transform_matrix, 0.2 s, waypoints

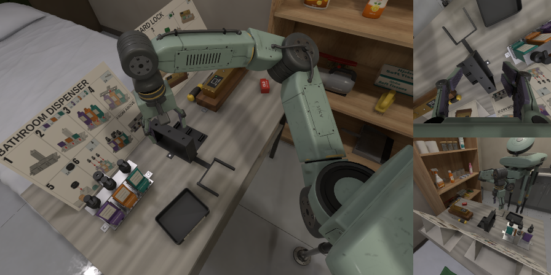R 646 168 1003, 0 0 -100, 25 97 0, 80. Base. Camera 258 271 1509, 48 -28 -83, -61 -79 -9
matrix: -0.969 0.249 -0.001 0.646 0.249 0.969 -0.004 0.168 0.000 -0.004 -1.000 1.003; gripper: 0.080
base: 0.000 0.000 0.000

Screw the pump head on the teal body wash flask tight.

done
